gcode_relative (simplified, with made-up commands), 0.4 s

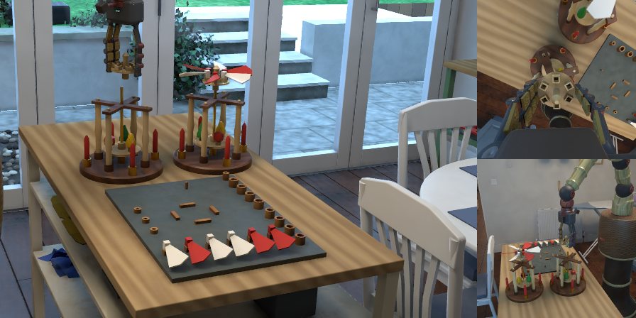R 638 239 1092, 1 -1 -100, 33 -94 1, 74. Base. Camera -308 -1543 1561, 56 75 -33, 81 -58 5

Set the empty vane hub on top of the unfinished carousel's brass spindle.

G91 G1 X-2.5 Y10.7 Z-10.2 A0.0 B0.0 C0.0 S69.9
